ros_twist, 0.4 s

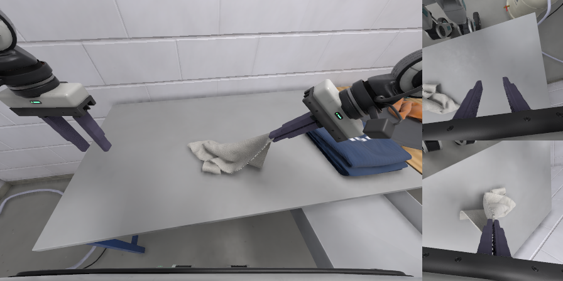R 435 -189 1027, 28 50 -82, 41 71 58, 3. L 394 316 1032, 0 0 -100, -1 100 0, 50. Base. Head 0 48. Camera 149 0 1326, 67 0 -74, 0 -100 0

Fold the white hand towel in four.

right_twist: {linear: {x: -0.003, y: -0.005, z: 0.007}, angular: {x: 0.00, y: 0.00, z: 0.00}}
right_gripper: {position: 0.000}
left_twist: {linear: {x: 0.002, y: -0.012, z: -0.008}, angular: {x: 0.00, y: 0.00, z: 0.04}}
left_gripper: {position: 0.050}
cmd_vel: {linear: {x: 0.000, y: 0.000}, angular: {z: 0.000}}
head: {pan: 0.00, tilt: 0.00}
